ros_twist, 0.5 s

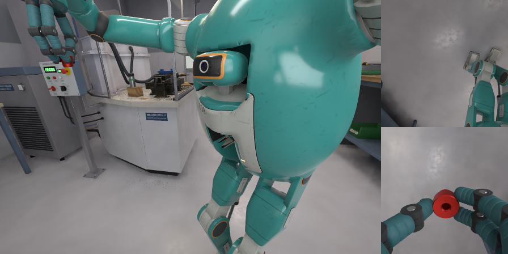R 420 -195 1097, 0 1 -100, 43 90 0, 18, tips 0 -19 145, 12 18 146, -12 16 146. L 324 374 998, -15 7 -99, 28 -95 -11, 126, tips 0 75 145, 12 -74 147, -12 -74 147. Base. Camera 396 285 1067, -49 -79 -37, -84 54 -4

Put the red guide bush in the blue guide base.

right_twist: {linear: {x: 0.000, y: 0.000, z: 0.000}, angular: {x: 0.00, y: 0.00, z: 0.00}}
right_gripper: {position: 0.004}
right_thumb: {thumb_x: 0.000, thumb_y: 0.000, thumb_z: 0.000}
right_index: {index_x: 0.000, index_y: 0.000, index_z: 0.000}
right_middle: {middle_x: 0.000, middle_y: 0.000, middle_z: 0.000}
left_twist: {linear: {x: 0.000, y: 0.000, z: 0.000}, angular: {x: 0.00, y: 0.00, z: 0.00}}
left_gripper: {position: 0.126}
left_thumb: {thumb_x: 0.000, thumb_y: 0.000, thumb_z: 0.000}
left_index: {index_x: 0.000, index_y: 0.000, index_z: 0.000}
left_middle: {middle_x: 0.000, middle_y: 0.000, middle_z: 0.000}
cmd_vel: {linear: {x: -0.253, y: -0.063}, angular: {z: -0.008}}
